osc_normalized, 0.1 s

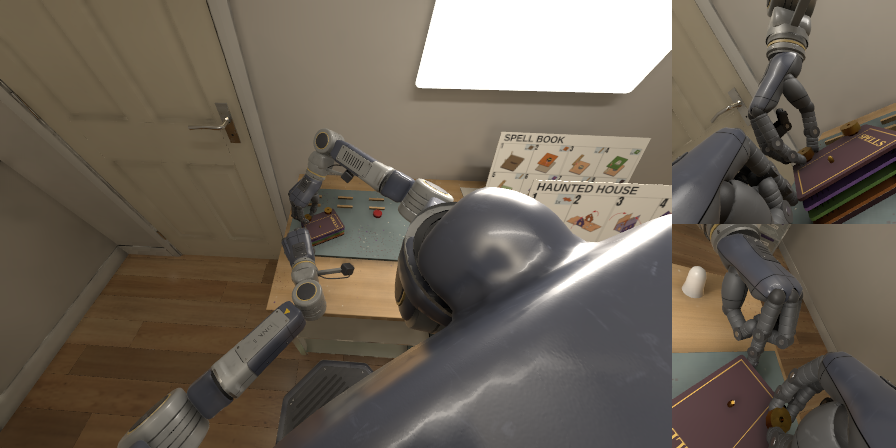R 504 -295 67, 0 -1 -100, -3 100 -1, 10, tips 16 35 123, 25 60 125, 6 59 124, -10 41 64, -21 39 58. L 447 -240 54, 54 -37 -76, -73 24 -63, 0, tips 21 -44 80, 18 -46 124, 6 -43 74, -10 -40 66, -22 -39 60. Base. Head -41 52. Camera 91 -51 627, 46 -41 -79, -66 -75 0

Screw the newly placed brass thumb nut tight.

[-0.005, 0.004, 0.001, -0.004, -0.003, -0.321, 0.78, 0.006, 0.044, -0.011, 0.002, -0.023, -0.006, -0.001, -0.009, -0.009, 0.000, 0.001, -0.009, -0.002, 0.002, -0.008, 0.000, 0.000, 0.000, 0.000, 0.000, 0.000, 1.00, 0.000, 0.000, 0.000, 0.000, 0.000, 0.000, 0.000, 0.000, 0.000, 0.000, 0.000, 0.000, 0.000, 0.000, 0.000, 0.000, 0.000, 0.000, 0.000, 0.000]
